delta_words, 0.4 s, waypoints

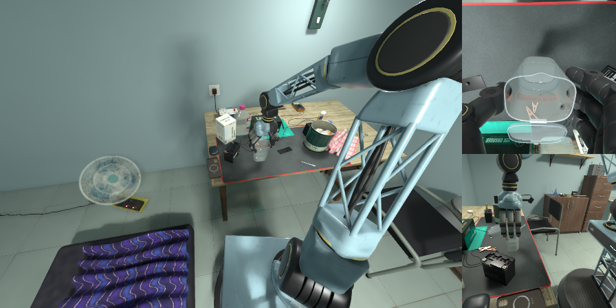R 176 617 620, 0 100 1, -99 0 -11, 80, tips 0 -52 176, 30 44 178, 0 51 178, -30 44 178. Base. Head 2 48. Camera 1496, 0 74 67, 100 0 0

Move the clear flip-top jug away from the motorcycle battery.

R right 19 down 7 ccw 26 close 15t500510499i500496500m500490500r500497500 B500500500 E500500
